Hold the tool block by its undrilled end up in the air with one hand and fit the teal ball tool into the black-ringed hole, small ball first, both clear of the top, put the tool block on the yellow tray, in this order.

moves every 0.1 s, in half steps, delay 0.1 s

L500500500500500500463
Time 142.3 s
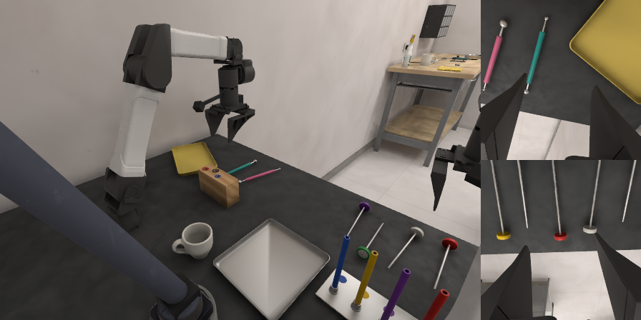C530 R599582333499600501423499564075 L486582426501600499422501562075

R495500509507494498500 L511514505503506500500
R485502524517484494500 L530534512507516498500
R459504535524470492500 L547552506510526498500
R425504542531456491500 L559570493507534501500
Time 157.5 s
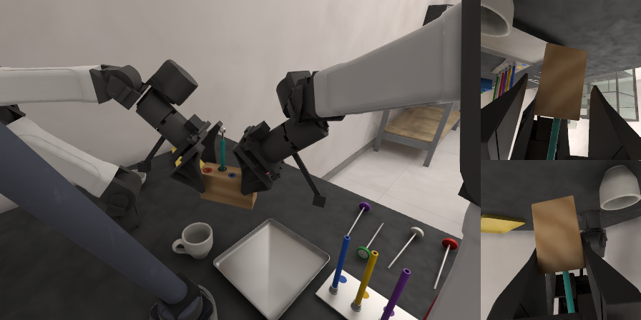C530 R503577356424559528470506405044 L486577361571569487522496598051

L511504503500498497460
L511504503500496497490
L510502504501496496490
R487464502513494507531 L510504504501496496490
hold
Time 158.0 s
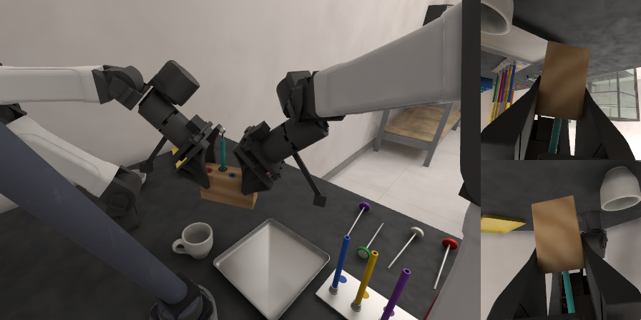C530 R503577356425559528470507405044 L486577361571569486522497597044

L511504503
L516494501500498494500
R492476500507496504500 L518484501
R503474489502494504500 L528472499501500484500
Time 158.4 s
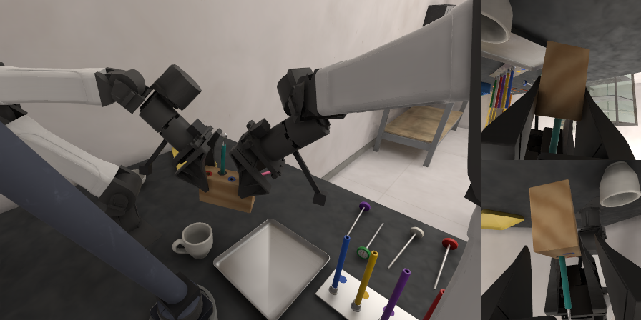C530 R503575356424558528471508405075 L486580361569571487521497598044

R515468476497494503500 L537458502499500477500
R533450468 L543444513501492473500
R547428462497494503500 L549432530501478473500
R564406461 L551428562501452473500
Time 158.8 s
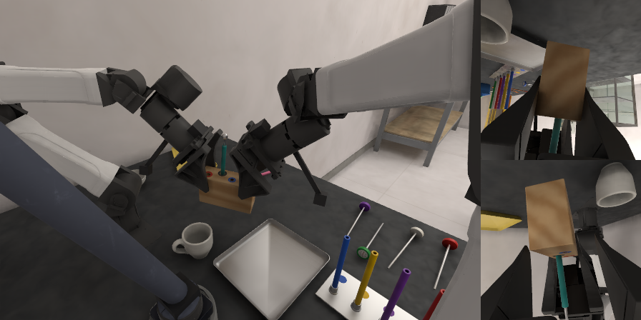C530 R505575354423559526472505404075 L486580362569571488521497598044

R568394463 L552426599501424476500
R560400471506498503500 L550426633501400479500
R546418480507498504500 L544430657501384479500
R526444484506498503500 L536432672502376480500
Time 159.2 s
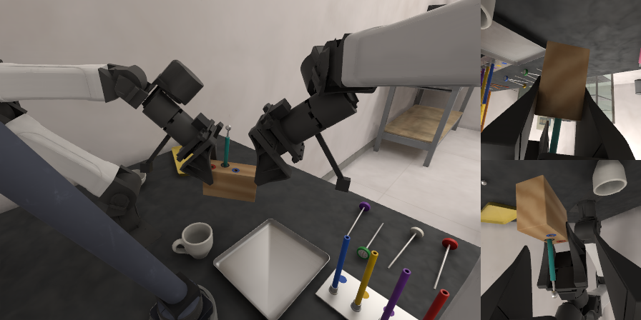C530 R514563353424558529470508405075 L488577371570572505496498600044

R514464485 L526434679505374477500
L518434685509372473500
L508438689512372470500
L492456688516372468500
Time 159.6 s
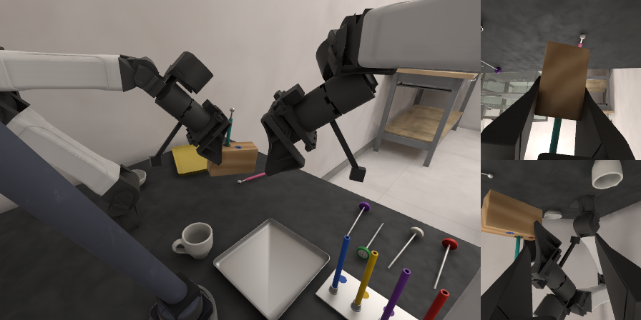C530 R516560352424558528471508405075 L487576390557573537448497585044

L474476687519372471500
L454490685523372470500
L437496683527372471500
L423500678533372471500
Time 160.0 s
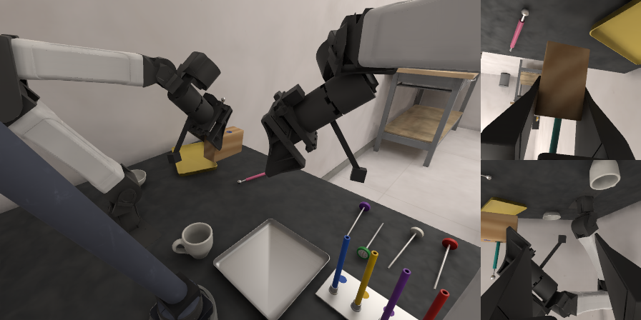C530 R516560351424558528471507405075 L482578411532571562413497549044

L410508668536374474500
L404516648536384479500
L404518624534398485500
L418512596529420489500
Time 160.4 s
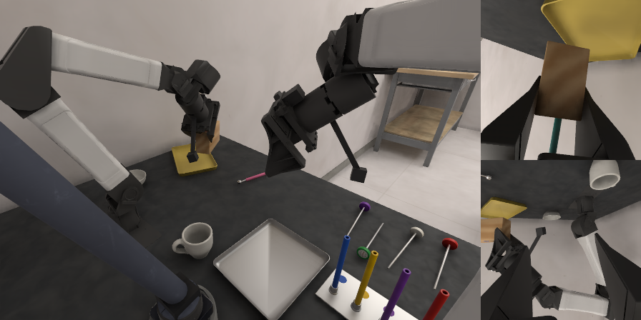C530 R516560351424558528471507405075 L470582429500565576400499501044

L437504570524442492500
L458494551
L476488537518474495500
hold
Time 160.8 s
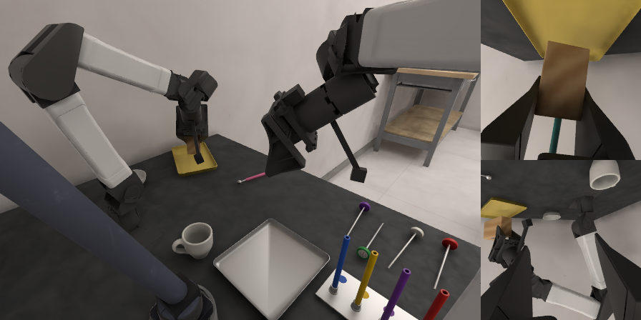C530 R516560351424558528471507405075 L461586436482562576403500477044

hold
L509488534519486482500
L524494542523484470500
L524512545523482467500
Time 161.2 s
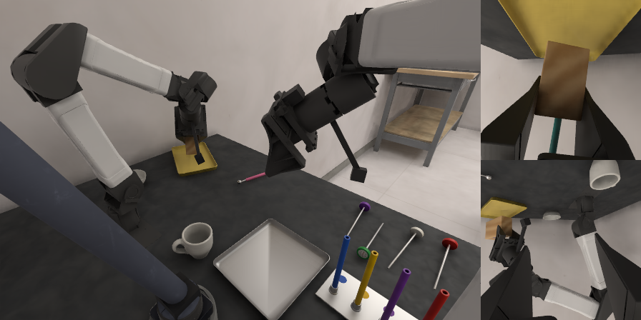C530 R516560351424558528471507405075 L461587436481562576403501475044

L517532541
L511542529514486480500
L505544518510490487500
L503534514508492491500
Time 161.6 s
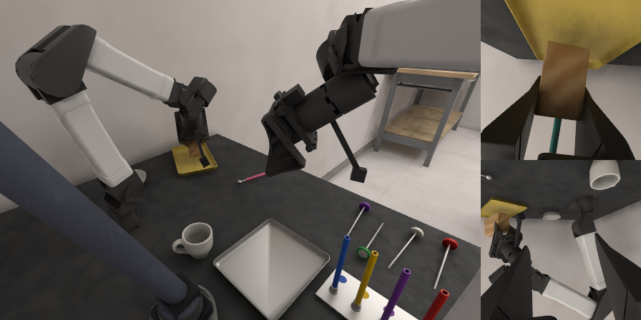C530 R516560351424558528471507405075 L461593438481561577405508470044

L502522513507494493500
L503508514
L505498518510494493500
hold
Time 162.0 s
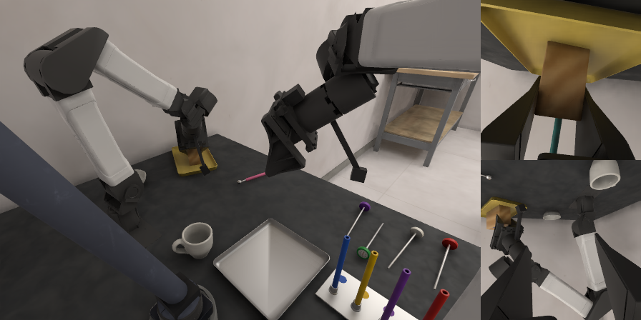C530 R516560351424558528471507405075 L461597437480562576405508469044

hold
L505494518510494493531
L505492518
L500502511505496494500
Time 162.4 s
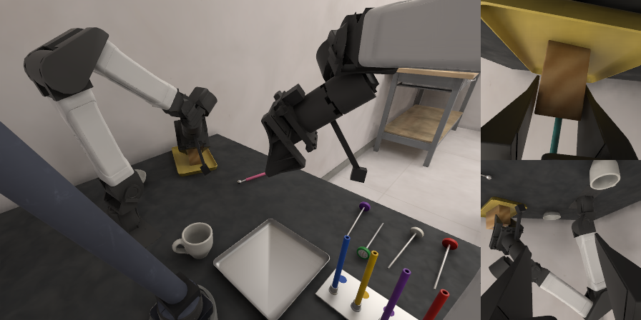C530 R516560351424558528471507405075 L461597438481561577406510469070

L493512496497496500500
L484502479495494506500
L478482465495490509500
L479460447
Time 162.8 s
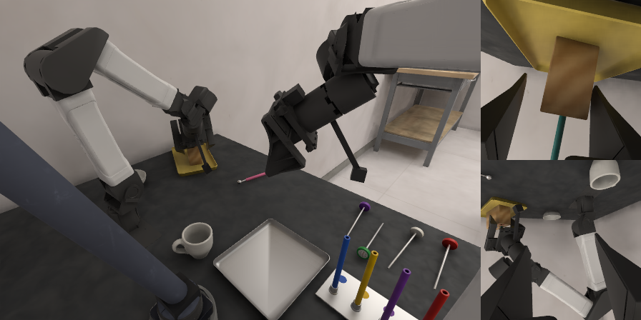C530 R516560351424558528471507405075 L462597438481561577406510468075

L484432433
L497408428
L504396432504494501500
L510408443506496500500
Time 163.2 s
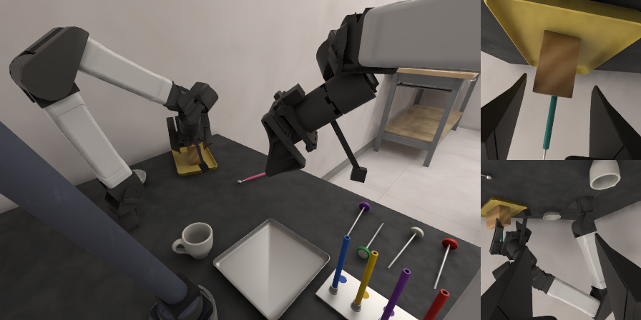C530 R516560351424558528471507405075 L462588430480562576406509468075

L509428456506498500500
L503452470
hold
hold
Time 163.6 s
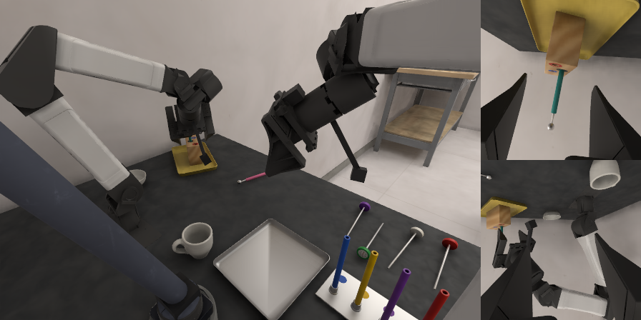C530 R516560351424558528471507405075 L465581425481561577406510469075

hold
hold
hold
hold
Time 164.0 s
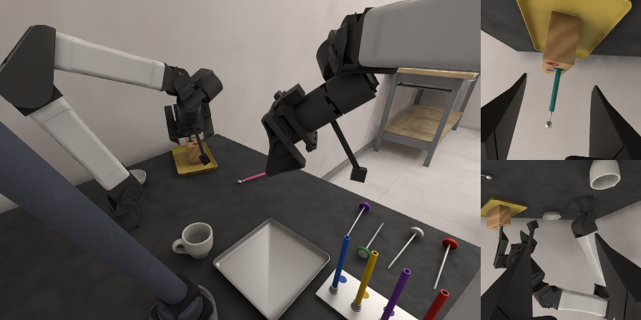C530 R516560351424558528471507405075 L464581424479561576406508468075

hold
hold
hold
hold
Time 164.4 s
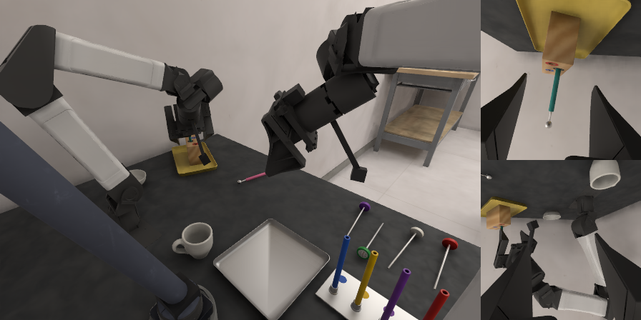C530 R516560351424558528471507405075 L464581424479561576406508468075

hold
hold
hold
hold
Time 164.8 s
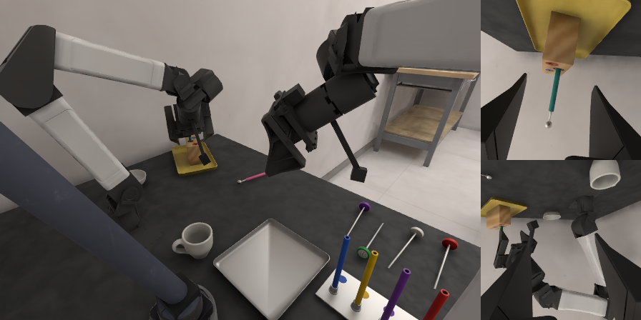C530 R516560351424558528471508405075 L464581424479561576406508468075

done
